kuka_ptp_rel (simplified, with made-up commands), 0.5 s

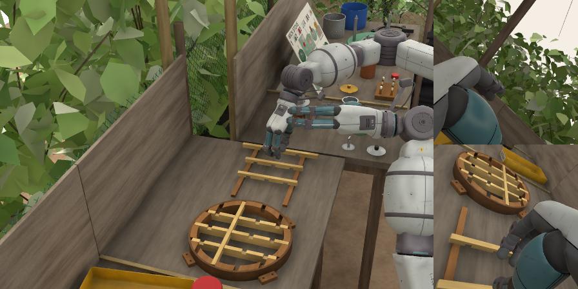R joints 119 59 -83 103 97 -52 -16, 771 -206 90, 5 5 -100, 55 83 6, 26, tips 21 35 153, 34 81 154, 9 81 154. L joints 89 37 -24 142 10 -92 112, 694 151 454, 81 -55 -19, -58 -76 -29, 119, tips 21 13 152, 30 -130 154, 6 -130 154. Torso joints 291. Camera 769 1303 1123, 12 -82 -55, -99 -11 -5

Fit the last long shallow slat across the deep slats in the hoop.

R: PTP_REL {A1 -3.80, A2 5.11, A3 2.48, A4 -4.86, A5 15.40, A6 -8.21, A7 -29.08}
R: GRIP(26.2)
L: PTP_REL {A1 -0.05, A2 0.04, A3 0.05, A4 -0.02, A5 0.04, A6 0.07, A7 0.01}
